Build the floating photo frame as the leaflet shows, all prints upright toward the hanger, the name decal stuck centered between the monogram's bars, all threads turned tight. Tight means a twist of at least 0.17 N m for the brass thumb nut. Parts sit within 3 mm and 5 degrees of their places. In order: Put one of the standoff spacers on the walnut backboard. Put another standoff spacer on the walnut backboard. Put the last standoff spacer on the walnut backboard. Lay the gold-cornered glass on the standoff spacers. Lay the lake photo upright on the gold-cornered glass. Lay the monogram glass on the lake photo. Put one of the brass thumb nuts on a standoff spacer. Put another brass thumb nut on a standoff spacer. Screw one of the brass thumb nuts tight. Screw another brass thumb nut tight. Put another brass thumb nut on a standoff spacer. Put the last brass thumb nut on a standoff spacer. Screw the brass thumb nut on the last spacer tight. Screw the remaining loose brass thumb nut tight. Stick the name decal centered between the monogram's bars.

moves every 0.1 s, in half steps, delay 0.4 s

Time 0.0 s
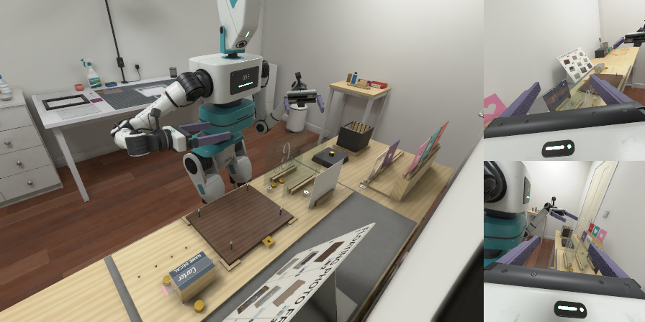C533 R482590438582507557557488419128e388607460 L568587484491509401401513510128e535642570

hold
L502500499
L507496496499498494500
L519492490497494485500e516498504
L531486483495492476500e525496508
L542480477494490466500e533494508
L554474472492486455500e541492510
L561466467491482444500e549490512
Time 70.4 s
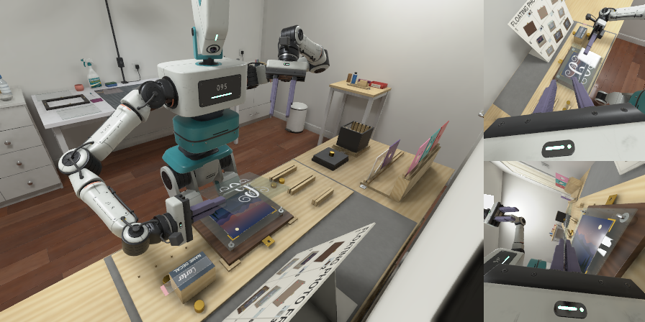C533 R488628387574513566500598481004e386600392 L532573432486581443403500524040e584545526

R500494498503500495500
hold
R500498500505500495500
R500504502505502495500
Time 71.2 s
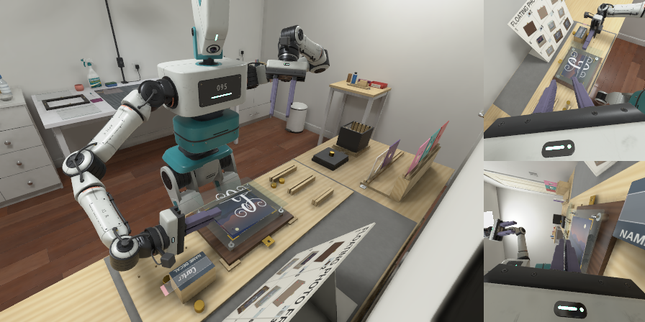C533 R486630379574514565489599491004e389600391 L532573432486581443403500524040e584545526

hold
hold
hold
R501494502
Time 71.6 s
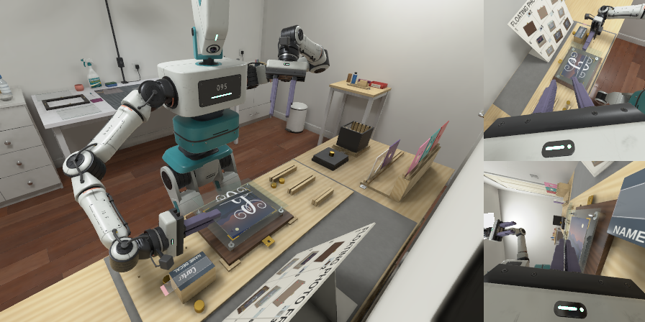C533 R485632379575514564490599491004e388601391 L532573432486581443403500524040e584545526

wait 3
R498498500503502497500
R498500501
R500506502502502499500
R500510502
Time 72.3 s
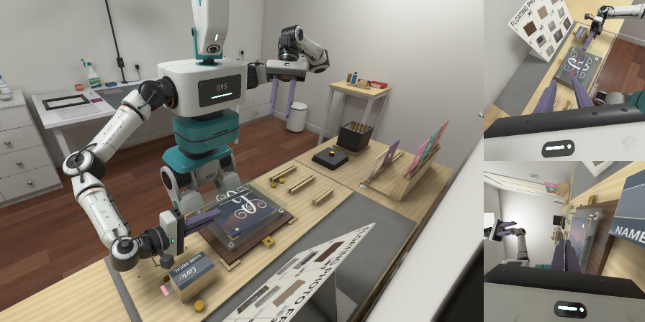C533 R486632379575514564490599491004e388601391 L532573432486581443403500524040e584545526

R500514502
R500514500
hold
hold
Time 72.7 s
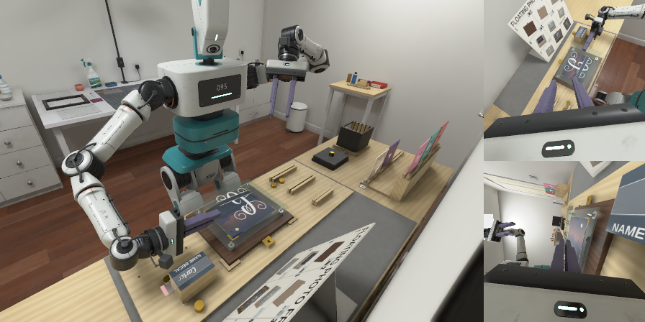C533 R485633379576514563489599491004e388601392 L532573432486581443403500524040e584545526

R501496502
hold
R501498502500500500526
hold
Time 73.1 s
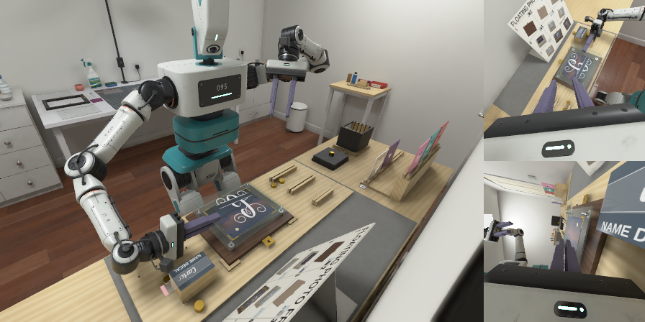C533 R485636379576514563489599491004e389602392 L532573432486581443403500524040e584545526

hold
hold
R500500500
R500500500500500498500
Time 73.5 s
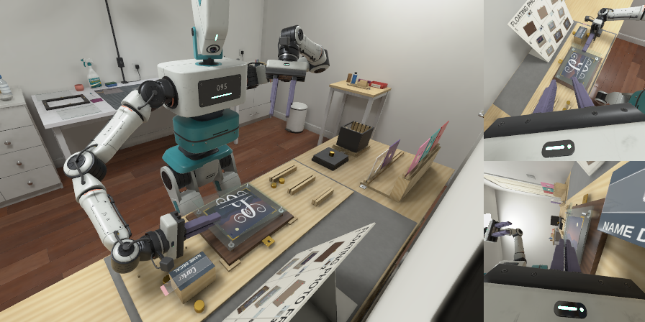C533 R485636380576516563488599490004e388602392 L532573432486581443403500524040e584545526

R500500500498500501500
R502502500486500515500
R503506503474500531500
R501512504460500546500
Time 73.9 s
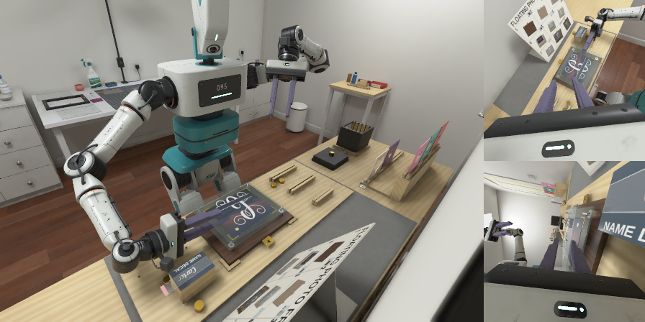C533 R485636380576514563489599491030e388602392 L532573432486581443403500524040e584545526

R499518504451500558500
R498516500452500554500
R497512497461500542500
R496506493478500523500
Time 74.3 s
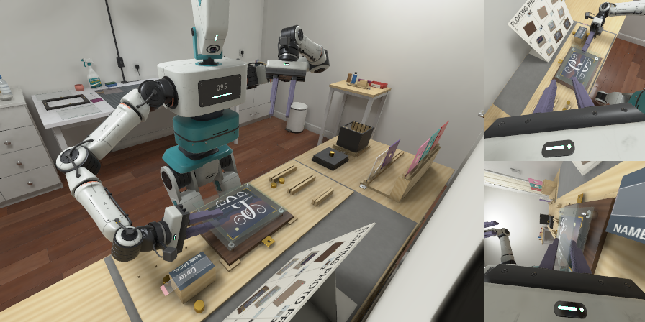C533 R486637380572535560473594477030e386597391 L532573432486581443403500524040e584545526

R492500492
R490500491
R490500491
R492502492
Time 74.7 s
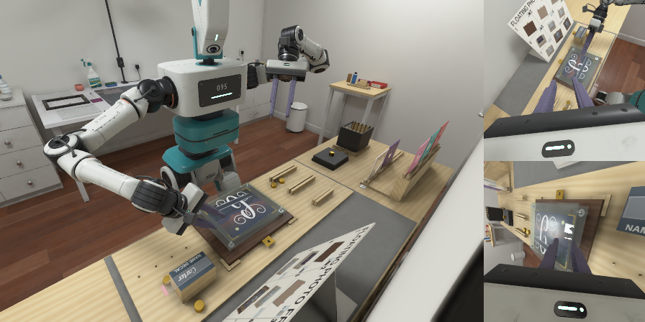C533 R485640380552575541444566450030e384586387 L532573432486581443403500524040e584545526

R492504492500500500500
R491508494
R491508494
R493502494
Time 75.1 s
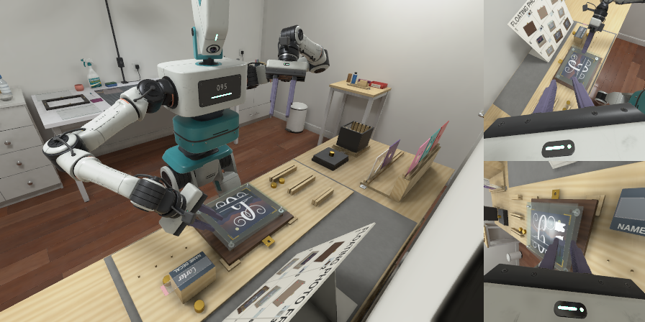C533 R483641378551576541443565450030e384586387 L532573432486581443403500524040e584545526

R495498495
hold
hold
R498500500
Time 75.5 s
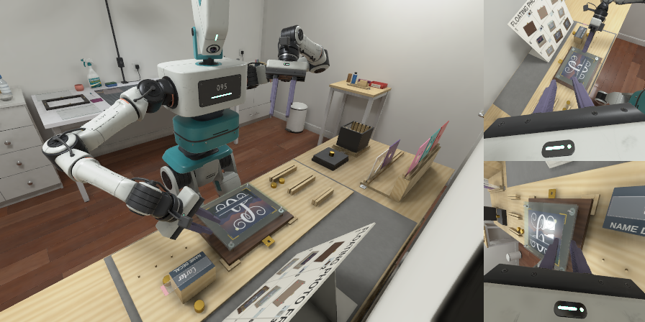C533 R481642376551576541443565450030e383586388 L532573432486581443403500524040e584545526

hold
hold
hold
R500502500
hold
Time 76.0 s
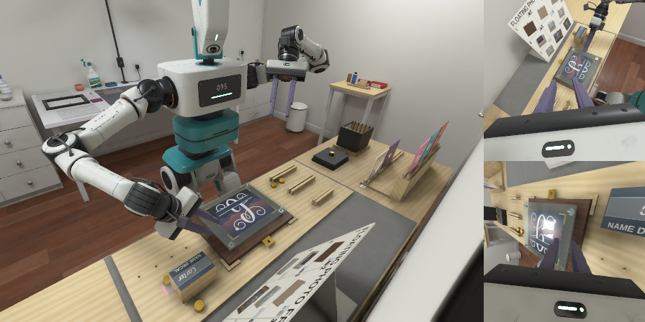C533 R481642376551576541443565449030e383585388 L532573432486581443403500524040e584545526

R500502500
hold
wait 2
R493486494 L501520502504500499500
R487472485500500502507 L504542507511500498500
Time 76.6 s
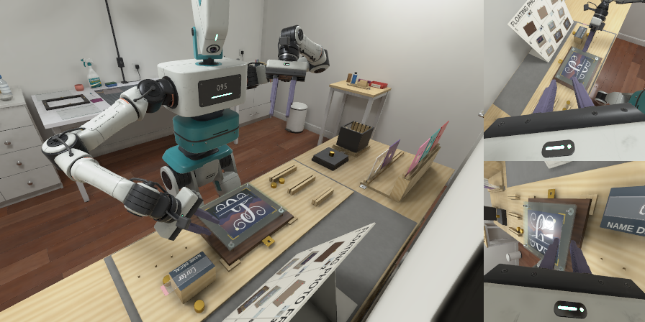C533 R481642376551576541443565449030e383585388 L532573432486581443403500524040e584545526

R487454468494500507500 L505572512518502494500
R491444453489500512515 L507598514522504493500
R496452429483500521500 L508610516527504492500
R500468407478500530500 L510612519529504492503
R501488395474498533500 L510610517529504492500e498526467
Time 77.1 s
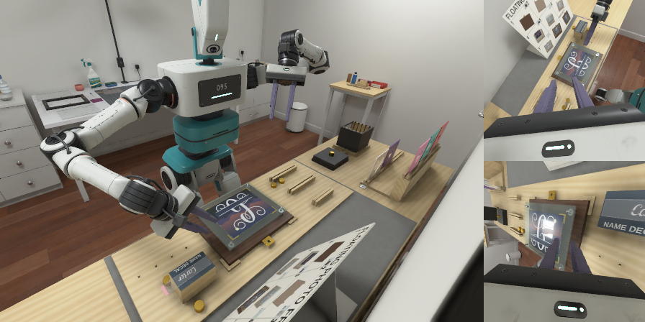C533 R479638373550577540442564449030e383584388 L532579433487584447403500524040e584546526

R500502391471498534500 L508610516527504492500e496522466
R498512390471500536500 L508608518527504490500
R499522395471500534500 L508608518527504490500
R498544407475500529500 L510608519527502492500
